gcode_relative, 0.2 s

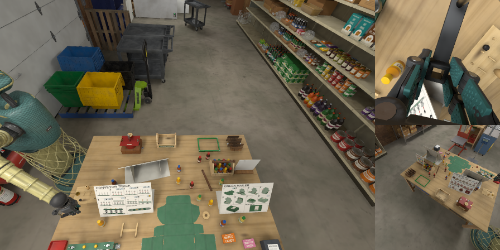R 806 -548 201, 0 0 -100, -59 81 0, 30. Base. Camera 1577 -710 1518, -9 66 -75, 98 19 6

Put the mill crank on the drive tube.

G91 G1 X4.9 Y40.5 Z41.6 A-0.2 B-0.2 C-1.3 S16.6
